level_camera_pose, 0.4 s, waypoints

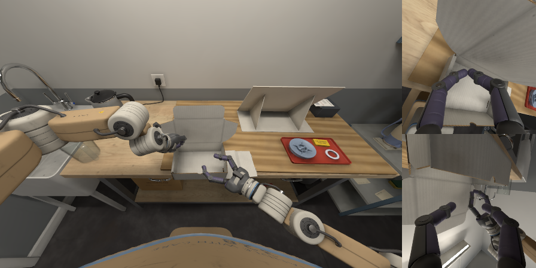R 39 457 261, -70 21 68, -69 5 -72, 51, tips 0 -34 146, 0 33 147. L -91 468 358, 22 79 57, 79 -49 37, 0, tips 0 5 146, 0 -10 147. Base. Head 0 48. Camera 595, 0 75 67, 100 0 0
R510614315430521568431505428051t500500500i500500500 L477617340522579557579451537000t500500500i500500500 B500500500 E500500

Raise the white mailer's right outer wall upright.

R521619311442517580420505440051i500501500 L482621338524586545563451561000t500494498i500509498 E501500
